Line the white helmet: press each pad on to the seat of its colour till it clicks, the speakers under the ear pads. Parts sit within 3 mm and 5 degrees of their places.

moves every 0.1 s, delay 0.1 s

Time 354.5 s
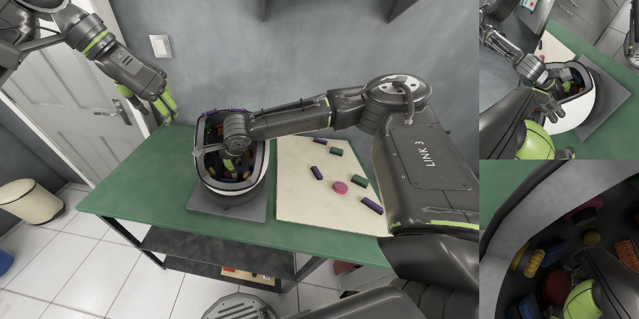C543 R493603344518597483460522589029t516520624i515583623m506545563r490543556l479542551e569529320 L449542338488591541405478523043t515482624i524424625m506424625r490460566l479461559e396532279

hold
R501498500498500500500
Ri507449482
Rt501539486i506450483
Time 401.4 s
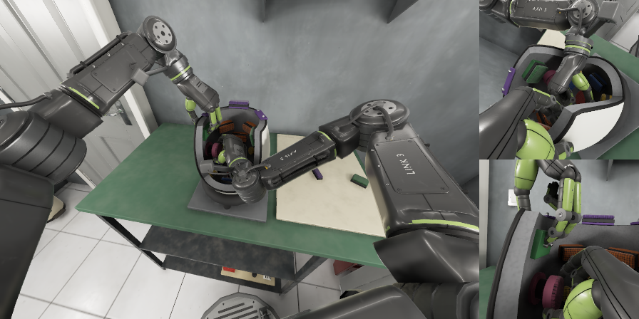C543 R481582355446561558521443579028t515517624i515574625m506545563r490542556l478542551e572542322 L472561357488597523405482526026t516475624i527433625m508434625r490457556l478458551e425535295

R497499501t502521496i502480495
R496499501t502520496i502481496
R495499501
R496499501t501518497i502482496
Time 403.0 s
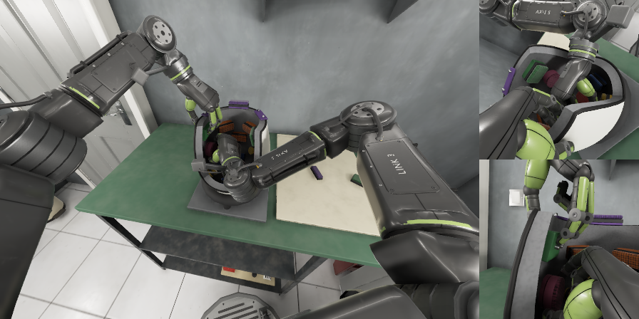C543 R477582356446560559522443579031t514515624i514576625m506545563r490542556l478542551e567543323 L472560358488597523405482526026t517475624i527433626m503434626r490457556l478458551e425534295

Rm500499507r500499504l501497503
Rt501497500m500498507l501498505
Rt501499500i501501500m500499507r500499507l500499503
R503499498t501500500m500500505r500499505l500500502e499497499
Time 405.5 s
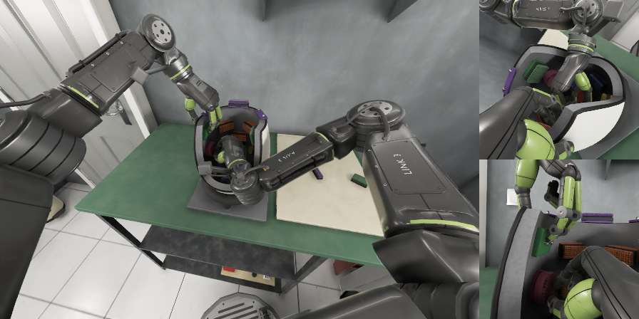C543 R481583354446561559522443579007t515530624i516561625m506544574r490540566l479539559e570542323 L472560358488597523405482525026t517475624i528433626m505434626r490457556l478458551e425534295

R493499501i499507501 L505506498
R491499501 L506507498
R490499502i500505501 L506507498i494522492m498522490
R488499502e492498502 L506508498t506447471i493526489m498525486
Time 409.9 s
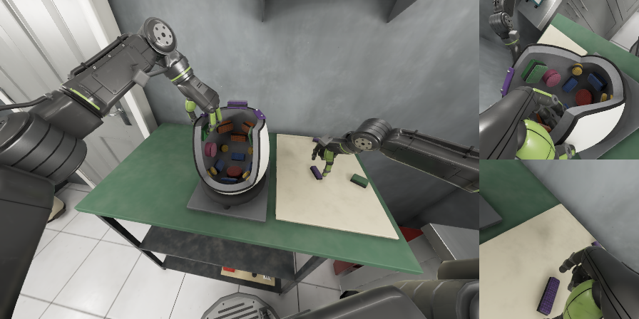C543 R577604359498600498492502600051t515501624i515592626m506544574r490540566l478539559e626551274 L472561357487597523405482525026t516479624i529437624m504438624r490457556l478458551e424535295

R503512502
R500506499
R499501499
hold
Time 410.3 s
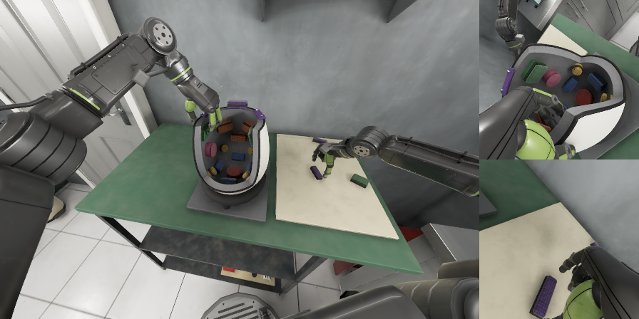C543 R579608361500600501489499599051t515501624i515592626m506544574r490540566l478539559e626552273 L472561357487597523405482525026t516479624i529437624m504438624r490457556l478458551e424535295

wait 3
R498498499
R497498499
hold
R499498498
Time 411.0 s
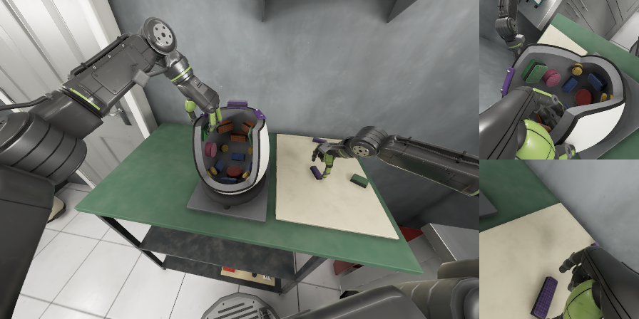C543 R578608361500600501489499599051t515501624i515592626m506544574r490540566l478539559e626552274 L472561357487597523405482525026t516479624i529437624m504438624r490457556l478458551e424535295

hold
Lt506445471i490524489m500524486
R500502499
R500508499 L501501499
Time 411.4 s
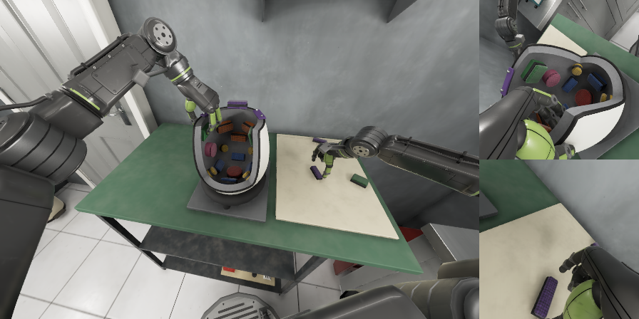C543 R578608361500600501489499599051t515501624i515592626m506544574r490540566l478539559e626552273 L472561357487597523405482525026t516479624i526436624m506438624r490457556l478458551e424535295

R500511499500500499500
R499510499
R499509498t500505500i500497500 L502500498
R500507499t501517500i501485500m500500498r500500498l501500499
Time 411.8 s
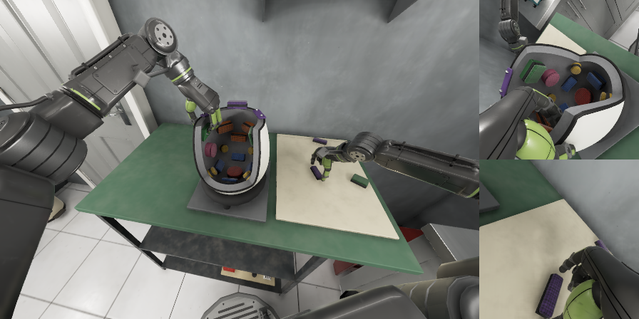C543 R578613361501600501489499599051t515502624i515592626m506544574r490540566l478539559e626552274 L472561358487596523405481526026t517479624i521437624m507438624r490457556l478458551e425535295

R500504499t500505500i500491500m500499500r500501500l501500500 L503501498
Rt500499500i500497500m500500501r500500501 Lt504446471
Rt500520498i501481498m499500500r500500499
Rt503544490i504460491m500500497r500500497l500500498
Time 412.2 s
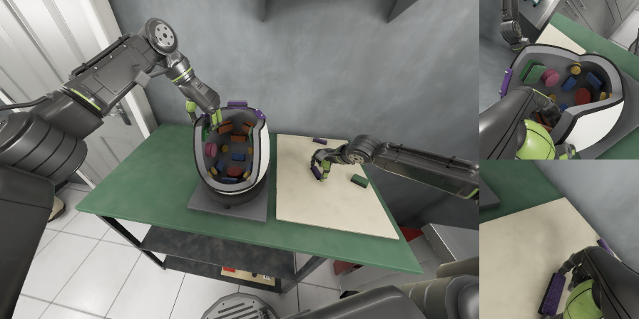C543 R578615361501600501489499599043t515506624i515585626m506543574r490540566l479539559e626552274 L472562358486596523405480525026t517479624i521437624m507438624r490457556l478458551e425535295

Rt506560478i507446479
Rt506554481i506450482m500500497r500500497l501500497
Rt505549484i505453484m500500497r500500497l501501497
Rt503536490i505456490m500500497
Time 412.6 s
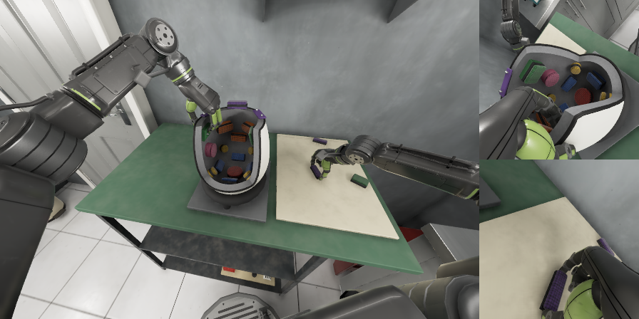C543 R579615361501600501489499599036t516515624i514589624m506544570r490540562l479539556e626552274 L472562358486596523405480525026t517479624i521437624m507438624r490457556l478458551e425535295

R499497499t502526495i504462495m500500497r500500497l500500498
R499493499t501517498i501471498m500500497r500500497l500500498 Lt503446471i499523490m498524485
R500489499t501510499i501481499m500500497l500500498
R500485499t501510499i500487500m500500497r500501497l500501498
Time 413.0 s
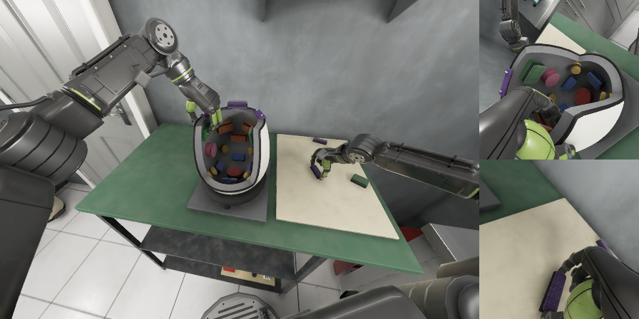C543 R578613361501600501489499599039t515510625i515585625m506544567r490540559l479540553e626552274 L472562358486596523405480525026t516479624i521437624m505438624r490457556l478458551e425535295

R500486499t501509499i501491500m500500497l500501498 Lm500523487
Rt500512499i500489500m500501498
Rt501519498i502480498m500501500r499502500l500501500
Rt502531495i503469495 Lt503446472m499524486
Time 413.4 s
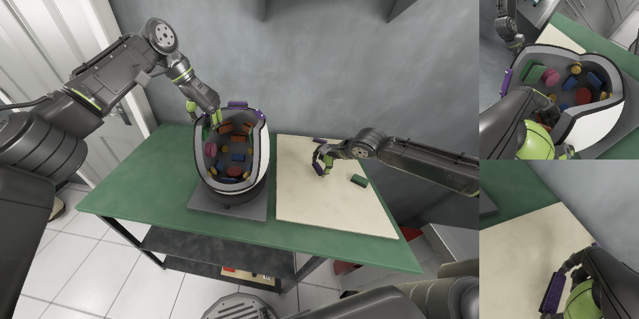C543 R578609361501600501489499599040t515510624i515586625m506544563r490541557l479541551e626552274 L472562358486596523405480525026t515479624i520437624m506438624r490457556l478458551e425535295

Rt503536492i504463492
Rt502535493i502465493m500500499r500501499l500500499
Rt502533494i502467494
Rt502530495i502470495
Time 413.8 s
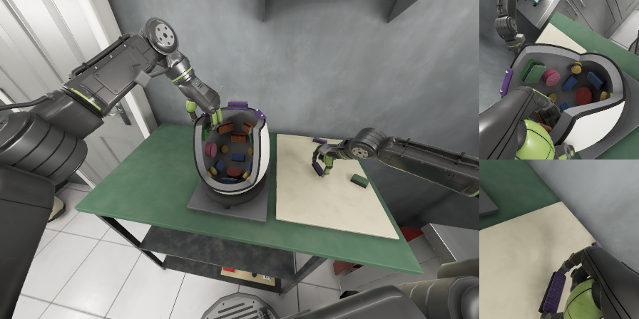C543 R578609361501600501489499599039t515510624i515585625m506545564r490543557l478541551e626552273 L473561358486596523405480525026t515479624i521437624m506438624r490457556l478458551e425535295

R500499499t502526496i503474497
Rt502521497i502479498
Rt501518498i501482498l500501500
Rt501517498i501483498
R499497499t501518498i501481498m500501500
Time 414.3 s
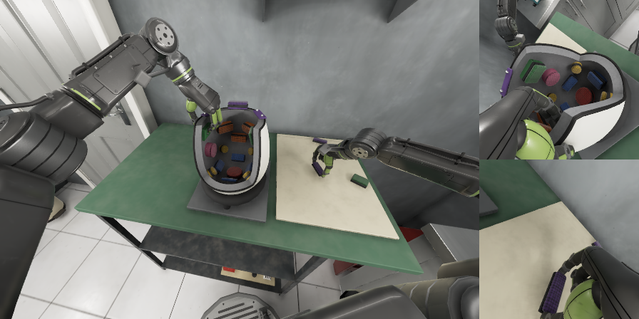C543 R579609361501600501489499599040t515510624i515585625m506545563r490543556l478541551e626552273 L473561358486596523405480525026t515479624i521438624m506438624r490457556l478458551e425535295

R496488499t501520498i502479498
R492478500500499500500 L502501498501502499500
R482469501499498500500 Lt502446472
R470463502498498500500t501523497i502477498 L502501497502502499500
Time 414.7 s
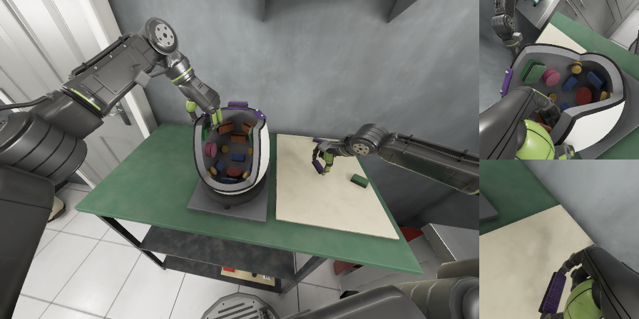C543 R577605361501600501489499599040t515510624i515585625m506545563r490543556l478542551e626552274 L472561358486596524405480526026t515479624i521438624m506438624r490457556l478458551e424535295

R462458503497497500500t501524497i502476497
R459454503497496500500t501525497i501475497 L501501498501502499500
R457452503498496499500t502527496i502474496
R457453502498497498500e475478534
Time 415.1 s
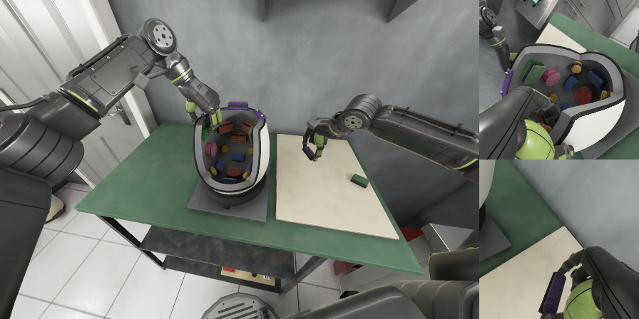C543 R562587362501600498484503599040t515510624i515585625m506545563r490543556l478542551e620547285 L472561358487596526406480526026t515479624i520437624m506438624r490457556l478458551e423535295

R457453501498497498500e472474532
R456452501499497498500t502526496e468472530
R456453501499498498500e464473529
R456454500500499498500t502525496i501475497e462471525 L502500497
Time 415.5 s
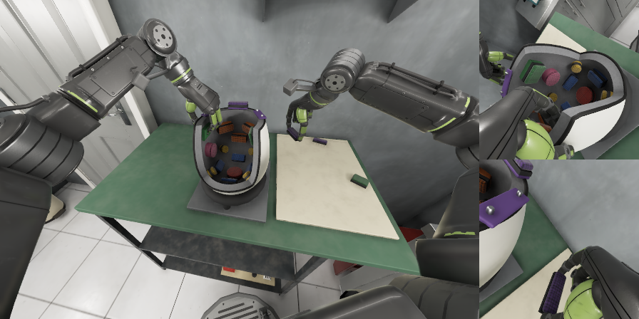C543 R543567363504600495480506598040t515510624i516585625m506545563r490543556l478542551e608536299 L472562358487596526406480526026t515479624i520437624m506438624r490457556l478458551e423535294

R458459499500499498500
R462465497
R465473496499500501500t502523497i502476497
R470482496498500502500
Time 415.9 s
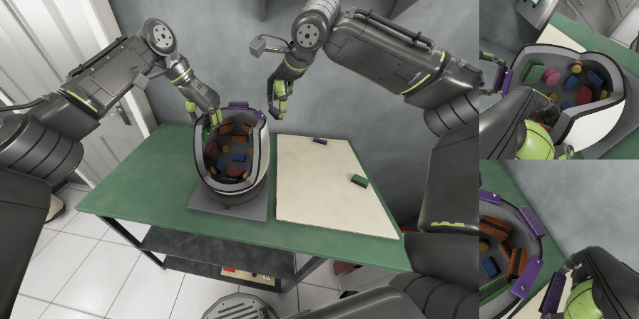C543 R525549363507600494479507597040t515510624i515585625m506545563r490543556l478542551e593525308 L473562357488596526406481526026t515479624i520437624m506438624r490457556l478458551e423535294

R479492496498500502500t501523497
R487499496499500502500i502477497
R494501497 Lt501446472
R499500498
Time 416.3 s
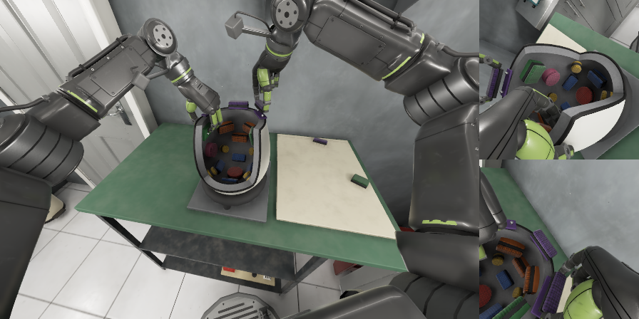C543 R515545361504600491479509597040t516510624i515585625m506545563r490543556l478542551e585522311 L473562357488596526405481526026t515479624i520437624m506438624r490457556l478458551e423535294

hold
Rt501522497
hold
R501500498500501500500i502478498
R502500497t501521498
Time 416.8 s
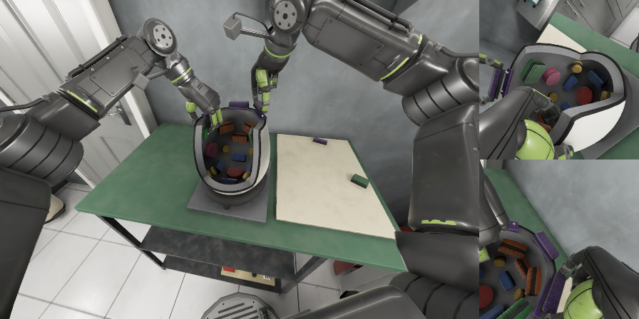C543 R515545361504600491479509597040t516510624i515585625m506545563r490543556l478542551e584522312 L473562357488596526405481526026t514479624i520437624m506438624r490457556l478458551e423535294

R501501497i502479498
R500502498t501522497i502477497
R500503498t501526496i502474496
R500502498t501529495i502471495
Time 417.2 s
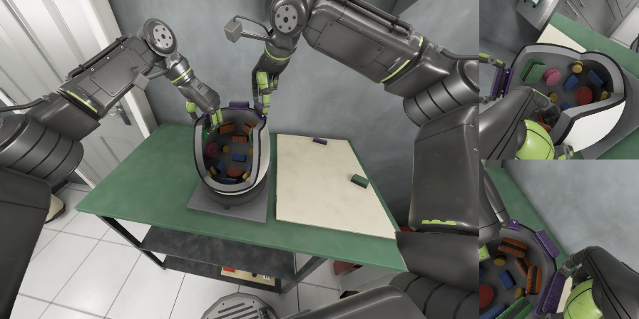C543 R515546361504600491479509597040t516510624i515585625m506545563r490543556l478542551e585522311 L473562357488596526405481526026t514479624i520437624m506438624r490457556l478458551e423536294

R500502498i502472496
R500504498t501527495i502473496
R500506498t501526496i502475497
R500507499499500499500t501524497i502476497
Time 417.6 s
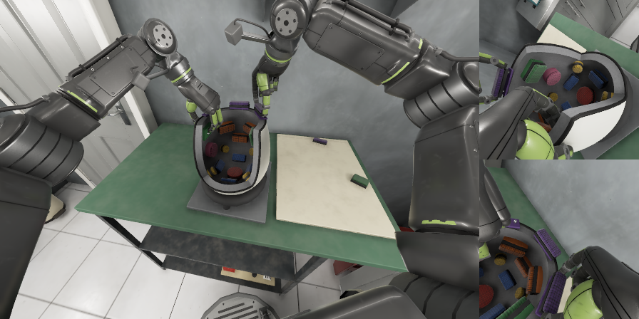C543 R515547361503600492479509597040t515510624i515585625m506545563r490543556l478542551e586523312 L473561357488596526405481526026t513479624i520437624m506437624r490457556l478458551e423536295

Rt502522498i502478498
R499506498t502520498i502480498
Rt502519498i502481498
hold
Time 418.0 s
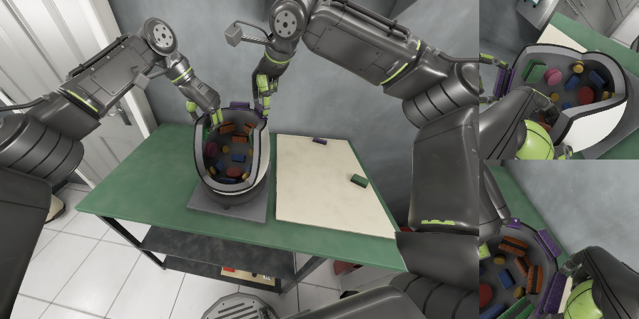C543 R515548361504600491480509597040t514510624i515585625m506545563r490543556l478542551e585523312 L473561358488596526405481526026t513478624i520437624m506437624r490457556l478458551e423535295

R499504498t502522498i502477498
R500500499500500500500
R500496499t503522498e499496499
R500494499t503524497i503475497
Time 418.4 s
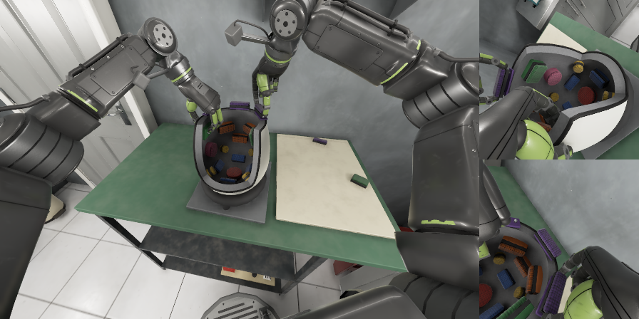C543 R516547361504600491480510597040t514510624i515585625m506545563r490543556l478542551e585523312 L473561358488596526405481526026t513478624i520437624m506437624r490457556l478458551e423535295

R499492499t503530495i503470495
R499493498t502532494i503468494
R499496498
hold
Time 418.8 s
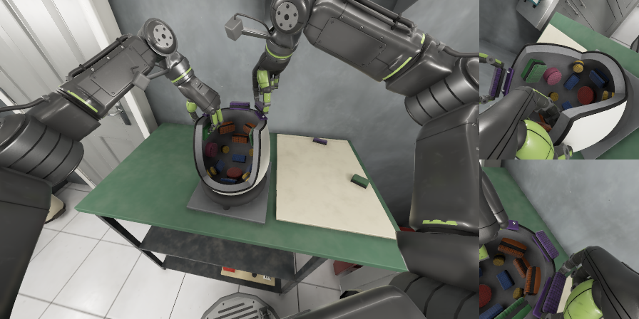C543 R516545361504600491480510597040t515510624i515585625m506545563r490543556l478542551e585521311 L473562357488596526405481526026t513478624i520437624m506437624r490457556l478458551e423535294

Rt502530494i503470495
Rt502526496i503474497
R500499497500502501500t501523497i502476497
R500500496499503501500t501521498i501478498
R500502497499502501500t501520498i501480498
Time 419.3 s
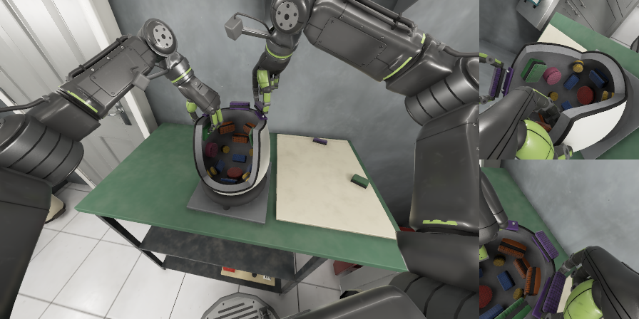C543 R516545361503600491481510598040t515510624i516585626m506545563r490543556l478542551e585521311 L473562357488596526405481526026t512478624i520437624m506437624r490457556l478458551e423536294

R499503498t501519498
R500503498t502523497i502477498
R500503498t502527496i502473496
R500503498t502529495i502471495
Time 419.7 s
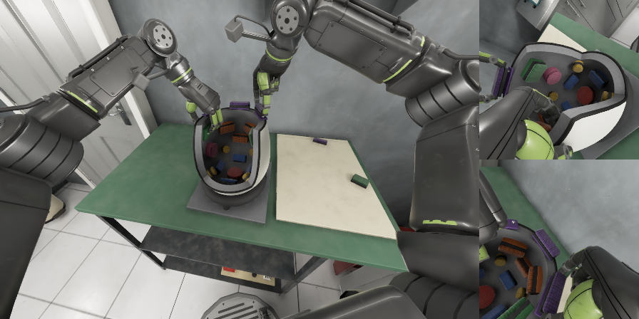C543 R516547360502599490482510598040t515510624i515585625m506545563r490543556l478542551e586522311 L473562357488596526405481526026t512478624i520437624m506437624r490457556l478458551e423536294

R500505498t502530495i502470495
R500506498i503471496
R500508497t502528495i503473496
Rt503526496i503474497
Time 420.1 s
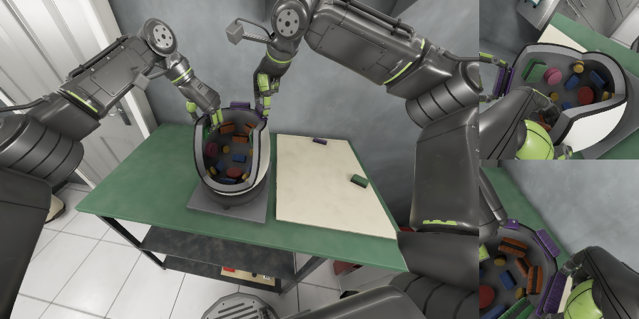C543 R516547360501600491482509598040t514510624i514585625m506545563r490543556l478542551e586523311 L473561357488596526405481526026t512478624i520437624m506437624r490457556l478458551e423536295

Rt503525496i503475497
R498506498t502523497i502476497
Rt502522497i502477497
Rt503521498i502478498
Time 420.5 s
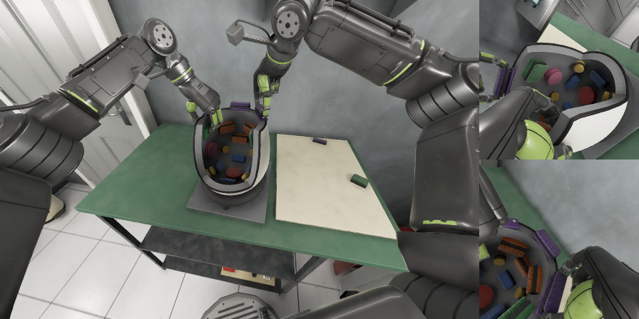C543 R516548360501600491482509598040t514511624i515585625m506545563r490543556l478542551e586523311 L473561358488596526405481526026t512478624i520437624m506437624r490457556l478458551e423535295

R499501498t503520498
R500496498500500500500i502479498
R500494498501500500500i502477498
R499493499t502524497i502475497
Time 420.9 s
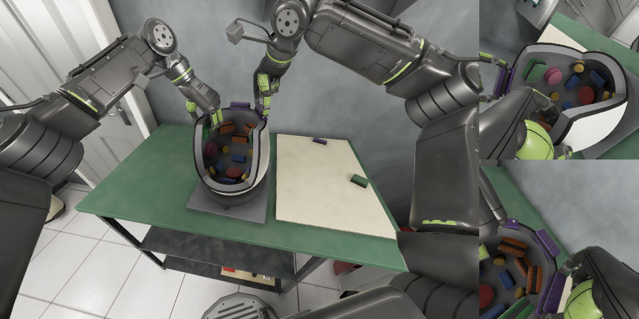C543 R516547360501600490482510598040t515510624i515585625m506545563r490543556l478542551e586523311 L473561357488596526405481526026t512478624i520437624m506437624r490457556l478458551e423535294

R499495499t501525496i502474496
Rt501527496i502473496
hold
Rt501526496i502475497
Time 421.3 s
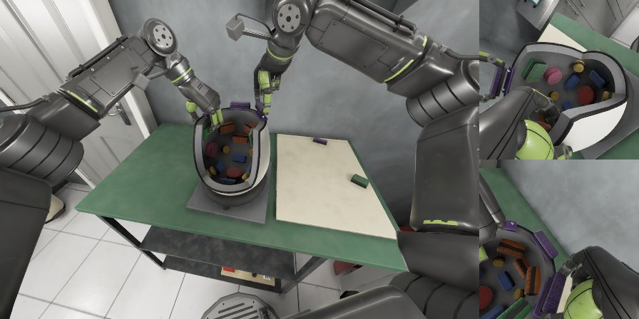C543 R516546360501600491482509598040t515510624i515585625m506545563r490543556l478542551e586522311 L473562357488596526405481526026t512478624i520437624m506437624r490457556l478458551e423536294

Rt501525496i502476497
R499500497t501524496i502477497
R499502496499500499500t501523497
R500502497i502478498
R500502498t501521497i502479498
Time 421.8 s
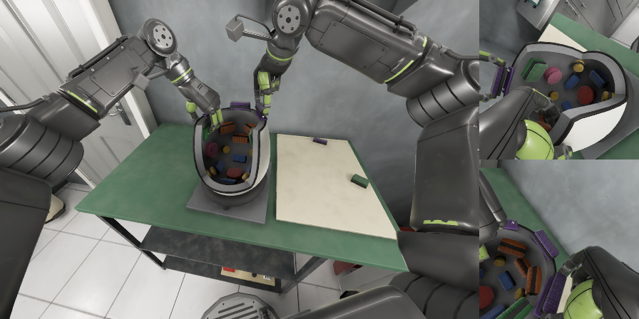C543 R516546360502600490483510598040t515510624i515585625m506545563r490543556l478542551e586522311 L473562357488596526405481526026t512478624i520437624m506437624r490457556l478458551e423536294

R499503498t501520498i502480498
R499504498
R500506498
R500507498
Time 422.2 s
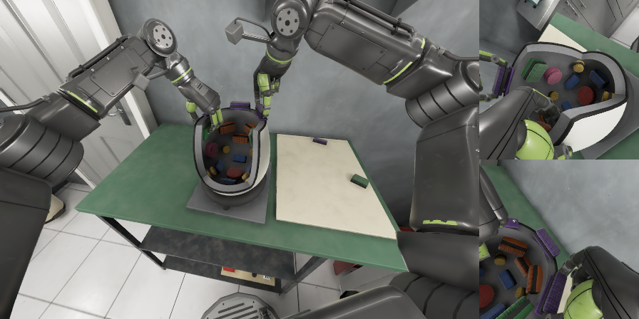C543 R516547360502600491483510598040t515510624i515585625m506545563r490543556l478542551e586523311 L473562357488596526405481526026t512478624i520437624m506437624r490457556l478458551e423536295

R499507498t501522498i502478498
hold
Rt502523497i503476497
Rt503525497i503475497
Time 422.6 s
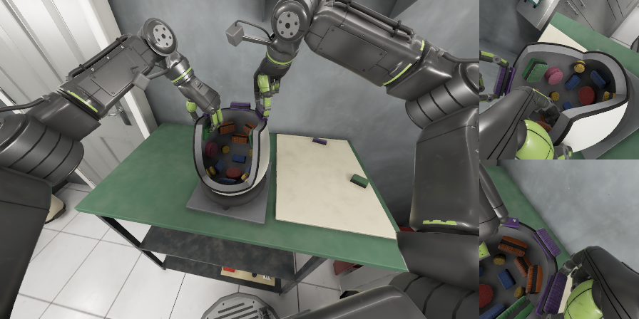C543 R516548360502600491483509598040t514510624i514585625m506545563r490543556l478542551e586523311 L473561358488596526405481526026t512478624i520437624m506437624r490457556l478458551e423535295

R499504498t503526496i503473496
R499500498500500500500
R499496498
R499494498i502474497
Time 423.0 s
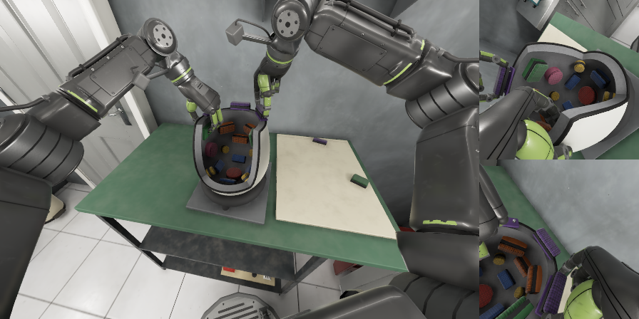C543 R516547360502600491483510598040t515510624i515585625m506545563r490543556l478542551e586523311 L473561357488596526405481526026t512478624i520437624m506437624r490457556l478458551e423535294

R499492499
Rt501524497i502476497
Rt501523497
Ri503477497
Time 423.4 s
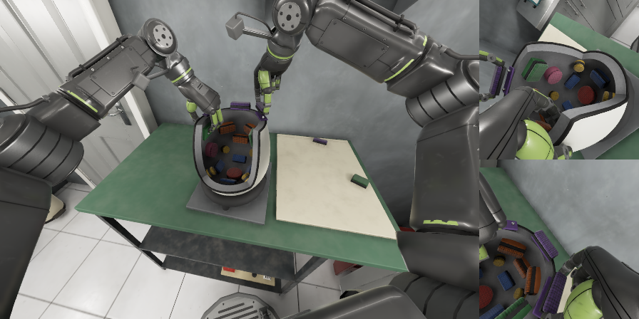C543 R516545360502600491483510598040t515510624i514585625m506545563r490543556l478542551e586522311 L473562357488596526405481526026t512478624i520437624m506437624r490457556l478458551e423536294

Rt501522497
Ri502478498
R499499497500501500500
R498499496499502500500
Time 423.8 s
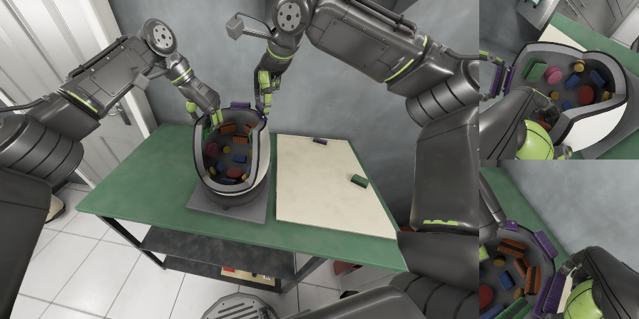C543 R516546360502600491483510598040t515510624i515585625m506545563r490543556l478542551e586522311 L473562357488596526405481526026t512478624i520437624m506437624r490457556l478458551e423536294

R498501496
R499502497t502523497i502475497
R499503498t502524497
R499502498e499498499
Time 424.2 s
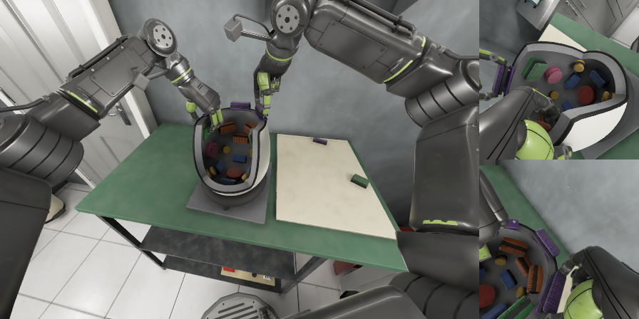C543 R516547359502599490484511598040t515510624i515585625m506545563r490543556l478542551e586522311 L473562357488596526405481526026t512478624i520437624m506437624r490457556l478458551e423536294

R500503498
R500503498
R499503498
R499504498t502526496i502474496
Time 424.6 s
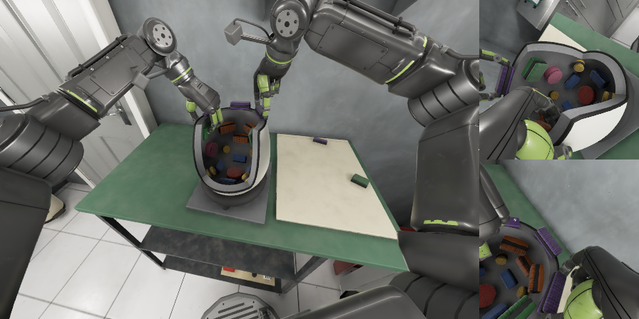C543 R516548359502599490484510598040t515510624i515585625m506545563r490543556l478542551e586522311 L473561357488596526405481526026t512478624i520437624m506437624r490457556l478458551e423535294

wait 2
Rt502525496i502475497
Rt502524497i502476497 Lt505447473m499525485
Rt503529495i503471495
R499502496t505546487i505454487m500499501r500500501l501499501
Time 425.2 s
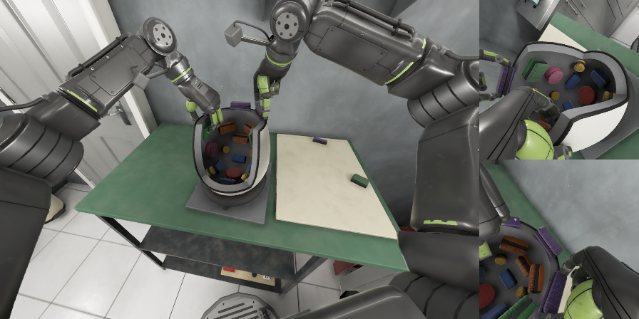C543 R516548359501599490485510598040t514510624i515585625m506545563r490543556l478542551e586522311 L473561357488596526405481526026t512478624i520437624m505437624r490457556l478458551e423535294

R499503495t507557477i508444477
R498504494t507557477i505443476l501500500 L499502497
R497505493i502440475m500500499r500500499 L498503497
R499506494t507550479i507436475 L497504498
